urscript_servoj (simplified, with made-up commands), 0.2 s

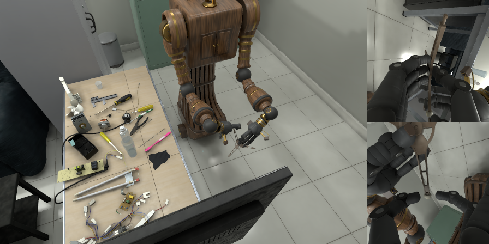R joints 18 -6 84 46 -103 121, 523 -15 672, -11 76 -64, -37 -63 -68, 26, tips 0 -22 129, 23 103 129, 0 21 131, -23 103 129. L joints 20 -8 75 46 -80 104, 609 -16 653, 20 -79 -57, 15 -55 82, 1, tips 0 13 144, 23 -4 144, 0 -6 146, -23 -4 145. Torso joints 601. Camera 1172 -513 1731, -60 17 -78, 33 94 -4
right: servoj([0.3084, -0.1050, 1.4675, 0.7956, -1.8050, 2.1198])
right: rq_move(203)
right: set_thumb([0.000, -0.022, 0.129])
right: set_index([0.023, 0.103, 0.129])
right: set_middle([0.000, 0.021, 0.131])
right: set_ring([-0.023, 0.103, 0.129])
left: servoj([0.3458, -0.1410, 1.3043, 0.7948, -1.3884, 1.8093])
left: rq_move(252)
left: set_thumb([0.000, 0.013, 0.144])
left: set_index([0.023, -0.004, 0.144])
left: set_middle([0.000, -0.006, 0.146])
left: set_ring([-0.023, -0.004, 0.145])
set_torso([0.601])

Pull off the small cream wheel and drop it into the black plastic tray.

right: servoj([0.3088, -0.1042, 1.4667, 0.7959, -1.8051, 2.1195])
right: rq_move(207)
right: set_thumb([0.000, -0.020, 0.129])
right: set_index([0.023, 0.103, 0.128])
right: set_middle([0.000, 0.018, 0.131])
right: set_ring([-0.023, 0.103, 0.130])
left: rq_move(255)
left: set_thumb([0.000, -0.005, 0.135])
left: set_index([0.023, 0.007, 0.139])
left: set_middle([0.000, 0.007, 0.140])
left: set_ring([-0.023, 0.005, 0.140])
